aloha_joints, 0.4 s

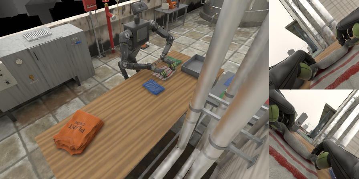R joints 27 32 -67 96 -47 -45 91, 544 -83 35, 66 11 -74, 72 17 67, 2, tips 17 46 120, 21 63 126, 4 62 126, -12 55 122, -27 57 110. L joints 51 34 -99 97 -40 -62 112, 541 77 43, 67 -13 -73, -72 14 -68, 3, tips 17 -45 120, 20 -64 126, 3 -62 126, -13 -56 122, -28 -58 110. Torso joints 463. Base. Camera 1288 -1254 1113, -54 49 -68, 70 71 -4
[0.892, 0.592, -1.734, 1.693, -0.702, -1.079, 1.948, 0.03, 0.017, -0.045, 0.120, 0.020, -0.064, 0.126, 0.003, -0.062, 0.126, -0.013, -0.056, 0.122, -0.028, -0.058, 0.110, 0.477, 0.555, -1.162, 1.671, -0.815, -0.794, 1.595, 0.02, 0.017, 0.046, 0.120, 0.021, 0.063, 0.126, 0.004, 0.062, 0.126, -0.012, 0.055, 0.122, -0.027, 0.057, 0.110, 0.463, 0.000, 0.000, 0.000]

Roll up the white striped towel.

[0.852, 0.597, -1.739, 1.704, -0.788, -1.120, 1.977, 0.00, 0.019, -0.063, 0.111, 0.020, -0.043, 0.119, 0.004, -0.053, 0.122, -0.013, -0.055, 0.122, -0.028, -0.057, 0.110, 0.428, 0.560, -1.156, 1.686, -0.924, -0.806, 1.649, 0.00, 0.019, 0.065, 0.111, 0.020, 0.043, 0.119, 0.004, 0.051, 0.122, -0.012, 0.055, 0.122, -0.027, 0.056, 0.110, 0.463, 0.000, 0.000, 0.000]
